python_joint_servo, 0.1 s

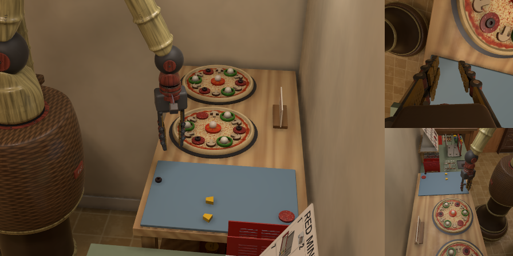R joints -18 11 41 105 1 22 -97, 460 139 86, 1 1 -100, 91 40 1, 40. Torso joints 335. Base. Camera 827 -1168 1042, -19 81 -56, 97 22 0
arm.servo_j([-0.307, 0.192, 0.720, 1.830, 0.017, 0.387, -1.695])
arm.gripper.move(0.040)
torso.move(0.335)
base.move(0.000, 0.000, 0.000)

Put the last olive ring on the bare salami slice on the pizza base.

arm.servo_j([-0.201, 0.159, 0.738, 1.878, -0.007, 0.357, -1.692])
